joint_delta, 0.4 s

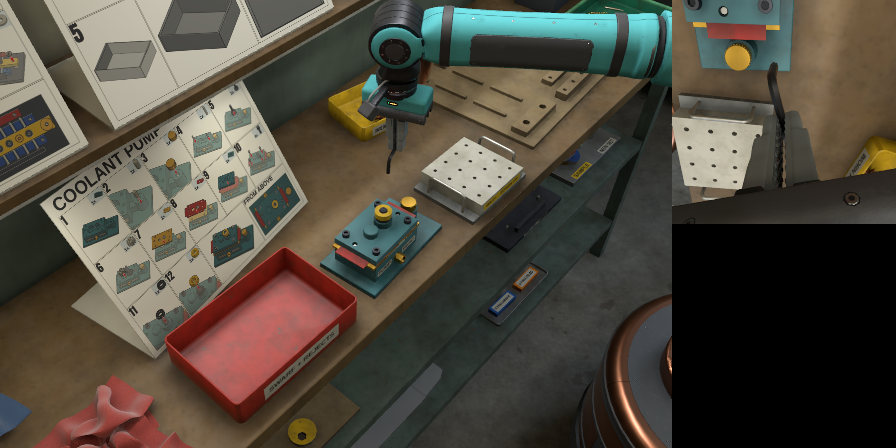R joints -15 15 77 -4 90 103, 783 181 149, -2 -7 -100, 100 4 -2, 5. Camera 455 1112 961, 30 -63 -72, -90 -43 -1

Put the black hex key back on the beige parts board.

R595453568507499786495
